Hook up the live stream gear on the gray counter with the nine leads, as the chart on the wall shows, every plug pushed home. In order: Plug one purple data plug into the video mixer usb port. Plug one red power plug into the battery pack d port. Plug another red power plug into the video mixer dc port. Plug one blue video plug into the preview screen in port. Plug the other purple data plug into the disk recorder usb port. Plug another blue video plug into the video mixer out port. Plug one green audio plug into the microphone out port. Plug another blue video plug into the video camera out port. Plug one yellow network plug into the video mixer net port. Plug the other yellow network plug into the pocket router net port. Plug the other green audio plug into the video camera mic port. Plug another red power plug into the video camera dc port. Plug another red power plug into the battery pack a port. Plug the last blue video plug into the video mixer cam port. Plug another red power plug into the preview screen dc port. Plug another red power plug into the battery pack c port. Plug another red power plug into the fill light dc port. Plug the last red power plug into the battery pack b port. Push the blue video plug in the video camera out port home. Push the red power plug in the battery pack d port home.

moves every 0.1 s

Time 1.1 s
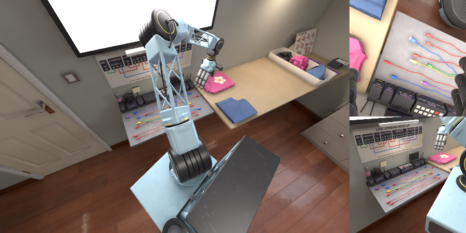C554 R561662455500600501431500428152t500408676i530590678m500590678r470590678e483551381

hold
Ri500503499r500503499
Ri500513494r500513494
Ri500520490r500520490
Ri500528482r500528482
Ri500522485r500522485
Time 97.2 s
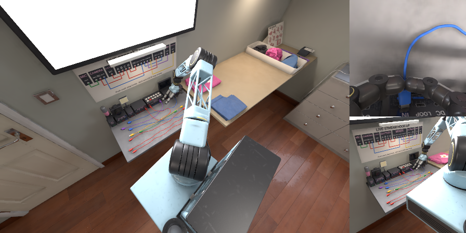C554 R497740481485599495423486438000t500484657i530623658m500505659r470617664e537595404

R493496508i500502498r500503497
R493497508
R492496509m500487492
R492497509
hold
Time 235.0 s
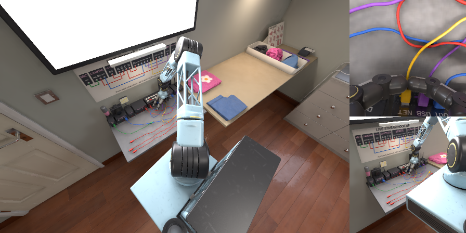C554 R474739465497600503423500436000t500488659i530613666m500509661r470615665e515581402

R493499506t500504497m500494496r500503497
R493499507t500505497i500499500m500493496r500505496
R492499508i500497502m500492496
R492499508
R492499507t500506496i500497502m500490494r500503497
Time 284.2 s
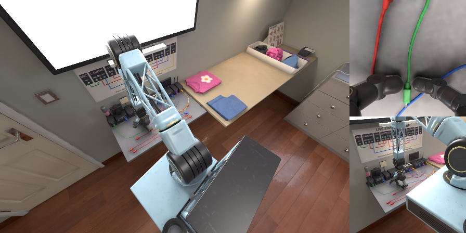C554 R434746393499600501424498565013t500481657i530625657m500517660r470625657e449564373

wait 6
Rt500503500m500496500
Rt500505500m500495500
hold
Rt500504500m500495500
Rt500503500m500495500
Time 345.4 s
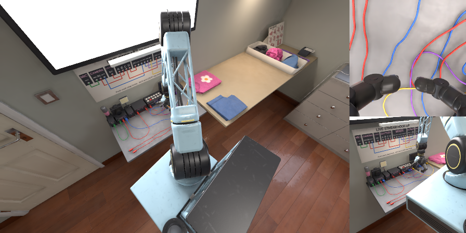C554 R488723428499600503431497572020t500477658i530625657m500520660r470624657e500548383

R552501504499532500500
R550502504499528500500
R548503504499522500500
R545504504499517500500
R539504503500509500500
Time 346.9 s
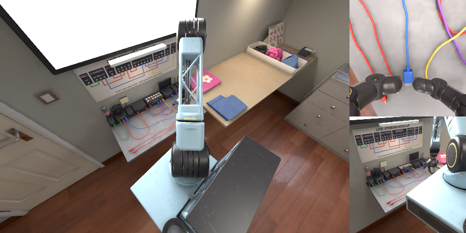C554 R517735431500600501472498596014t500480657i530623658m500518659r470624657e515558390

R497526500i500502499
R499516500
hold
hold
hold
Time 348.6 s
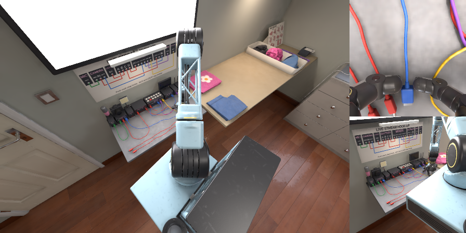C554 R516746431499600502472498596015t500480658i530625657m500518660r470623659e515567395

hold
R500500500
hold
Rt500501500m500499500
Rt500505500m500495500
hold
Rm500495500
Rt500504500m500495500
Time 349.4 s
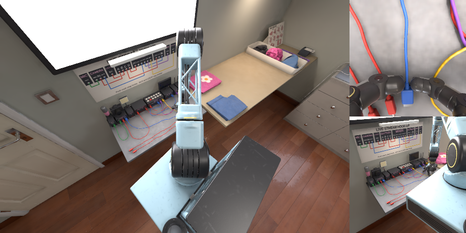C554 R516746431499600502472498596006t500484658i530625657m500514660r470623659e515567395

Rm500495500
Rt500504500m500495500
Rt500504500m500495500
Rt500501499m500496498r500501499
Rt500506496i500497503m500490494r500498501
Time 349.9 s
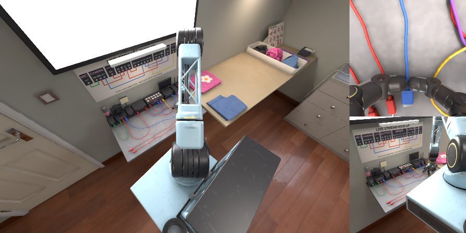C554 R516746431499600502472498596000t500486659i530625657m500510661r470623659e515567395

Rt500504497i500494505m500492495r500496503
Rm500494497
hold
Ri500497503
R500500499499500499500t500503498i500496503
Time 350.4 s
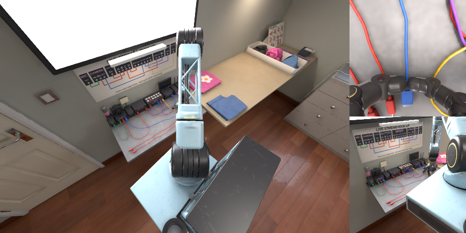C554 R516746431499600502472498596000t500487658i530619662m500509660r470617664e515567395

hold
R500501500499500500500i500499501
Ri500498501
Ri500509492r500507494
hold
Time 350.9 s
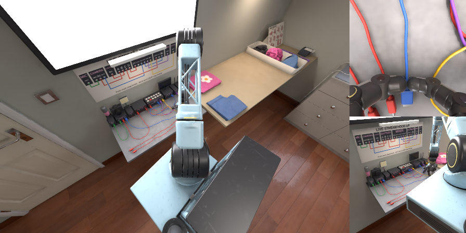C554 R516746431500600502471498596000t500486658i530618663m500509660r470617664e515567395

Ri500509492r500507494
R500500500r500508493
Ri500501499r500506495
Ri500499501r500502498
hold
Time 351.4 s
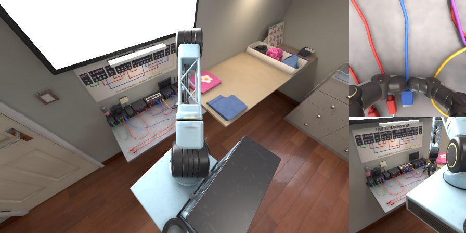C554 R516746431500600501472499596000t500486658i530626655m500509660r470624657e515567395

hold
hold
hold
R493485500
R486471501500498500500
R480464502501490500500
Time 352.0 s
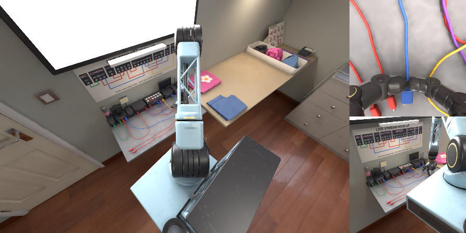C555 R513740431500600502471498596000t500486658i530625657m500509660r470623659e512562393

R478470501500482500500
R475476503500474500500
R473481504500470499500
R471486504501469500500
R472490504501469500500
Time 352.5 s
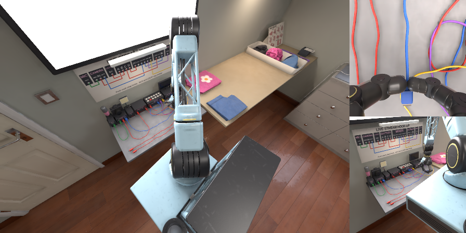C554 R501729433500600503433498574000t500486658i530625656m500509660r470623659e508553387

R473493505501469500500
R474494505501468500500
R473496505501469501500
R475497505501469501500
R475498505500469501500
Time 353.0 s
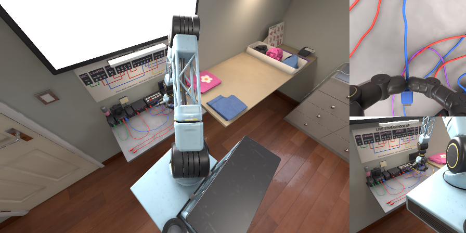C554 R487726435498600504404497528000t500486658i530625656m500509660r470623659e507553387

R474498506501469501500
R474499508501469502500
R473500508501469502500
R472502510500469501500
R471503512501469501500
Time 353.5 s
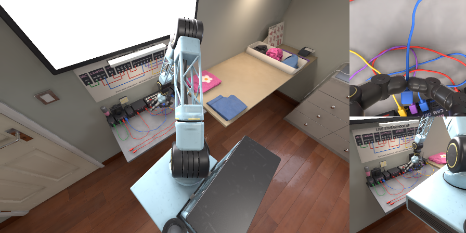C554 R474726439495600502404496473000t500486658i530625656m500509660r470623659e511557390

R472506514501471502500
R474509514501475502500
R477516515500482501500
R478523516500489501500
R485528513500495501500
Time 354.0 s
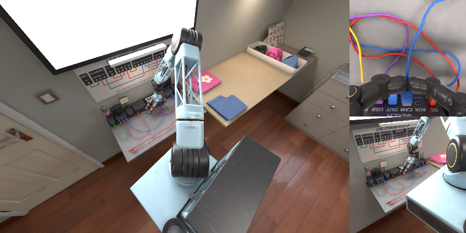C554 R461732446493600500421494439000t500486658i530625656m500509660r470623659e512569397

R491527510
R497517505501500500500
hold
R500500500
hold
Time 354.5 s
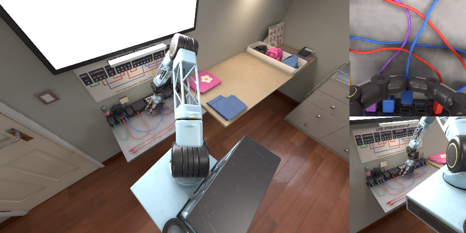C554 R459739449492600501422495438000t500486658i530625656m500509660r470623659e509576400

hold
R499500503500499500500
R497499506
R495499509
R494500509
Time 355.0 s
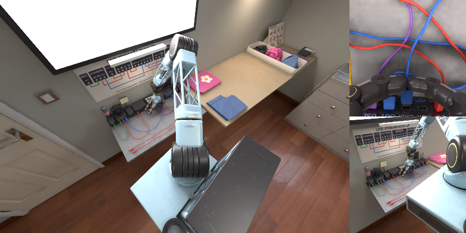C554 R458739451492600501423495437000t500486658i530625656m500509660r470623659e509577400

hold
hold
hold
R499500501
R496500503
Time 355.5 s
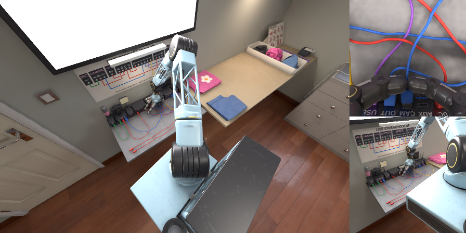C554 R457739452493600501422495437000t500487658i530625656m500509660r470623659e509578401

R494499504
R492499504501500500500
R491499504r500497503
R492500505
R493500506
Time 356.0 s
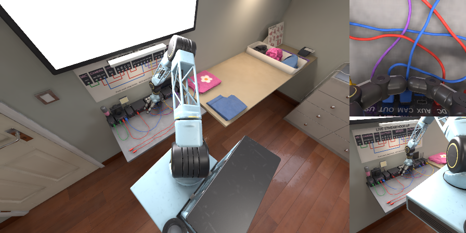C554 R455739453493600501422495438000t500487657i530625656m500509660r470622660e507578401

R493500506r500499501
R492500506
R493500507r500501499
R493500507
R493501507
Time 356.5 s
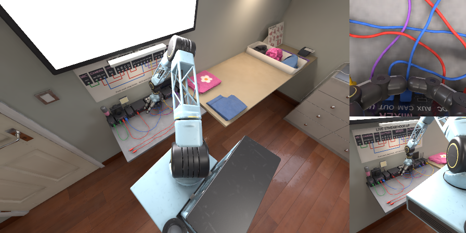C554 R455739454493600501422495438000t500487657i530625656m500509660r470620661e507579401

R493501506
hold
hold
hold
R496500503
R498500500
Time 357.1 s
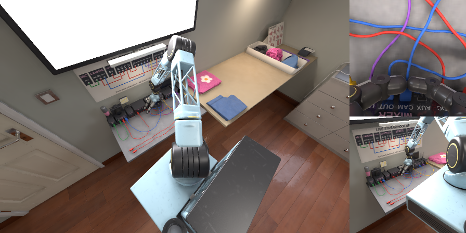C554 R455739454493600502422495438000t500487657i530625656m500509660r470619662e507578401

R500500498
R501500497
hold
R500499498
hold
hold
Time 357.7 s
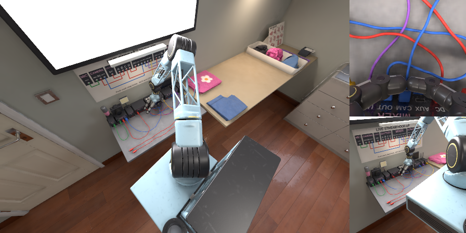C554 R455739453493600501422495437000t500486658i530625656m500508660r470619662e507578400

Rm500496498
Rt500498500m500506500r500505496
R501500499t500494500m500511500
Rt500493500m500513500r500505496
Rt500495500m500507500
Rt500498500m500501500
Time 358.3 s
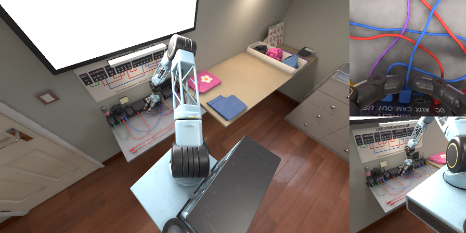C554 R455739452493600501422495437015t500481658i530625656m500519660r470624658e507578400

Rr500501499
Rr500502498
R500499499
R501496498
R502491497r500503497
R503486496
